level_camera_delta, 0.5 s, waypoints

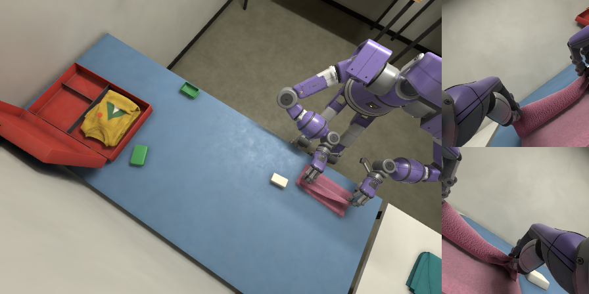R 504 1054 207, -37 70 -61, -40 -71 -58, 2, tips 15 37 124, 23 53 126, 5 54 126, -13 47 122. L 675 1030 108, -47 70 -54, 48 71 51, 0, tips 12 -41 124, 21 -44 123, 2 -54 127, -13 -47 121. Base. Camera 1899, 7 94 32, 100 -8 0

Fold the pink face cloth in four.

R503497502490501508498t504531485i496478490m500490494r500500500 L504504505486498511501t506471485i497515492m503512494r500500500 B500500500
